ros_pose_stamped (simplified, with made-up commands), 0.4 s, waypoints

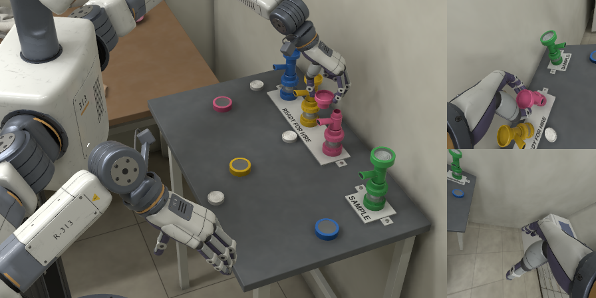R 400 -330 319, 0 0 -100, 100 0 0, 96, tips 15 -12 123, 21 106 124, 4 106 125, -13 107 122, -28 104 102. L 608 319 187, 0 -1 -100, -99 14 0, 41, tips 15 -17 124, 24 -73 126, 6 -73 125, -9 -41 58, -21 -40 53. Base. Camera 561 -1046 1186, -11 74 -66, 99 14 -1
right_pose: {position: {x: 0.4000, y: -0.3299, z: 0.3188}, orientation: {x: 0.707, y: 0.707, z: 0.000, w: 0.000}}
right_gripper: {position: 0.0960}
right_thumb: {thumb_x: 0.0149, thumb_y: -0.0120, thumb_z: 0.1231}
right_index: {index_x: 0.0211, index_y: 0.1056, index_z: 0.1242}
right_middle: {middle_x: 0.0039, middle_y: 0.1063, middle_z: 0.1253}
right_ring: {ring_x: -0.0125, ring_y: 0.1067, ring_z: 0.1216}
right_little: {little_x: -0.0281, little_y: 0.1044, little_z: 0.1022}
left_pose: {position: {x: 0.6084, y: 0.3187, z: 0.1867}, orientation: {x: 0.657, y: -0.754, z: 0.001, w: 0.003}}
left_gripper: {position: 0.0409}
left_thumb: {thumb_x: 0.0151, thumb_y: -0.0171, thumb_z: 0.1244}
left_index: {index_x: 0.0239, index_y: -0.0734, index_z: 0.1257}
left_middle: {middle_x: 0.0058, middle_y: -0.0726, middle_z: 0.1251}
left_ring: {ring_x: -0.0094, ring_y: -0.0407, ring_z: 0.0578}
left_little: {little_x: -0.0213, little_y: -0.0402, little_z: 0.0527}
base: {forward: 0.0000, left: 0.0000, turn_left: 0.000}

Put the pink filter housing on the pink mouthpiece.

right_pose: {position: {x: 0.4000, y: -0.3299, z: 0.3191}, orientation: {x: 0.707, y: 0.707, z: 0.000, w: 0.000}}
left_pose: {position: {x: 0.6408, y: 0.3216, z: 0.1780}, orientation: {x: 0.657, y: -0.754, z: 0.000, w: 0.001}}
left_gripper: {position: 0.0261}
left_thumb: {thumb_x: 0.0158, thumb_y: -0.0318, thumb_z: 0.1223}
left_index: {index_x: 0.0229, index_y: -0.0658, index_z: 0.1244}
left_middle: {middle_x: 0.0058, middle_y: -0.0647, middle_z: 0.1230}
left_ring: {ring_x: -0.0104, ring_y: -0.0419, ring_z: 0.0565}
left_little: {little_x: -0.0210, little_y: -0.0405, little_z: 0.0523}
